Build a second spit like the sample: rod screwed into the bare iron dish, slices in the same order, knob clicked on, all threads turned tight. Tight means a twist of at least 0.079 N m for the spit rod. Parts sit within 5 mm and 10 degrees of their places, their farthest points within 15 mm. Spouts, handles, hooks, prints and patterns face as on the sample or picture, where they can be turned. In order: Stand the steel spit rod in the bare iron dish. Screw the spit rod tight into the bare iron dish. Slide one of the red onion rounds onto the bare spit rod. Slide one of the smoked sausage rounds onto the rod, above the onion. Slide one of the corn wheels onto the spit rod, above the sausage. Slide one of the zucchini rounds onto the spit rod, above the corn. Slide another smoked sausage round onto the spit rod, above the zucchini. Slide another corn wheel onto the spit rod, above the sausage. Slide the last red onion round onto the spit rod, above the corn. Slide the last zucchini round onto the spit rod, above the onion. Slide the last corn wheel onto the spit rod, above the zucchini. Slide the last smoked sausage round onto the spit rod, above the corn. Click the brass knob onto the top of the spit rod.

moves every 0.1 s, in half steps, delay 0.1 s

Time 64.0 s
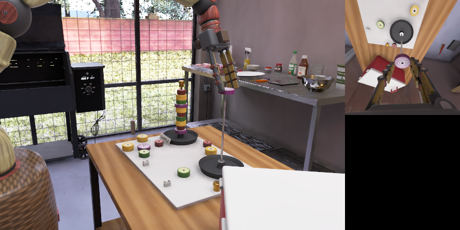C517 R545544476527591468576500565049e437457448

R495528497
R498524497
R498522497
R498524497
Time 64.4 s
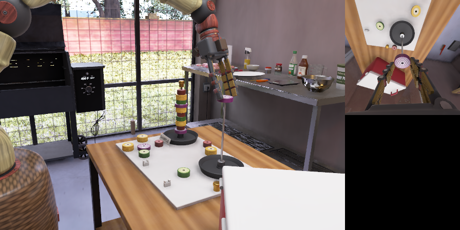C517 R545551476527591467576500565049e437458449

R496528498
R496524498
R498514497
hold
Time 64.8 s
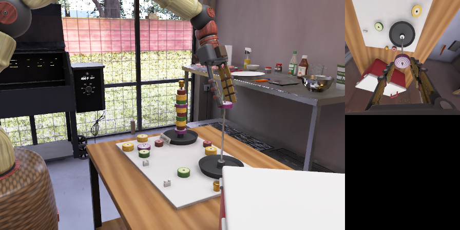C517 R545555476527590467576500565049e438459450

hold
hold
R497520500
R497546500
R498574497
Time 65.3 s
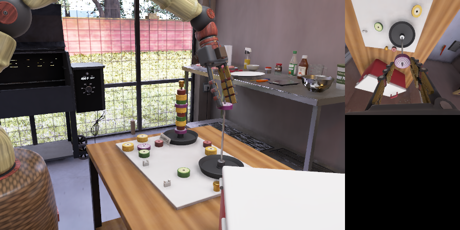C517 R545557476528591468576500565049e439459450

R497592500
R496604498
R496606498
R496606498
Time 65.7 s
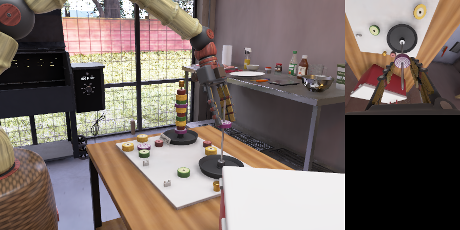C517 R545575476527590467576500565049e443466453

R496602498
R496592498
R496576498
R496556498
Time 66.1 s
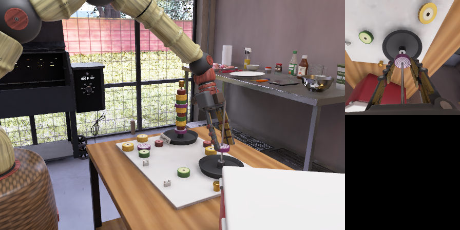C517 R545595476527590467576501565049e449474456

R496538498
R496520498
hold
hold
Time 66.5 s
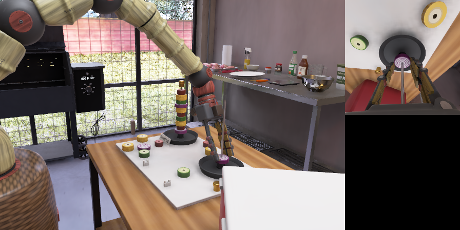C517 R545604476528590467576500565049e452479457

R496500498500500500506
R496498498500500500510
Re514496504
hold
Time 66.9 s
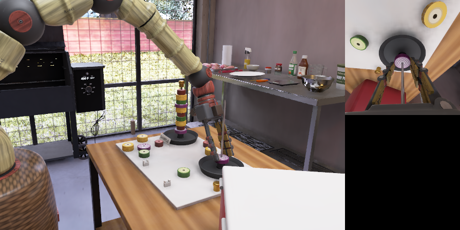C517 R545604476528590467576500565049e452479457

hold
hold
hold
R496494501
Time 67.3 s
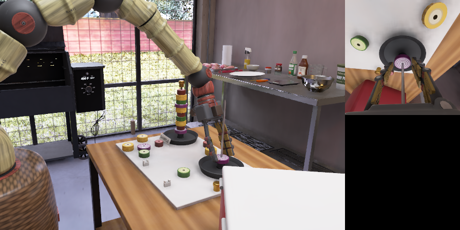C517 R545604476528590467576500565059e452478458

R482490516
R467486536
R459482561504504502500
R461480579507508505497
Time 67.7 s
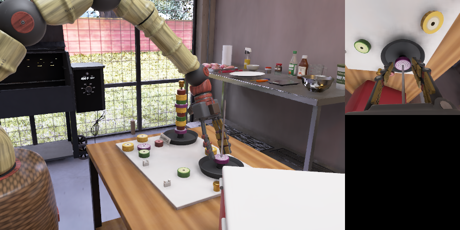C517 R541603480528590468576500565059e450476459

R491486591513516510500
R519498595521524517500
R534504598528528519500
R529504602532530518500
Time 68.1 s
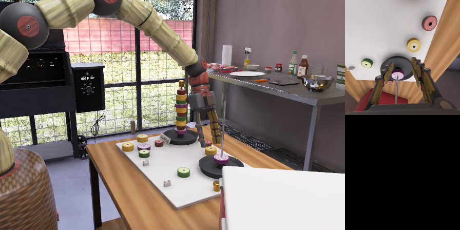C517 R538600500518595473583500556056e451482466

R508502603532532515500
R487504597533530512500
R481518573525522509500
R486530544517514505500
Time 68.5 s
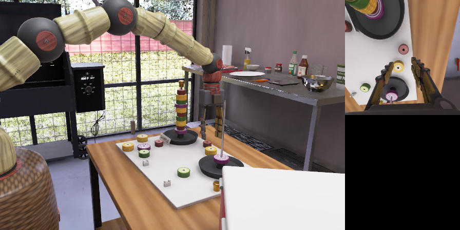C517 R541602522503600492593500536056e458493471

R491530517510508503500
R498516501
hold
R499498496
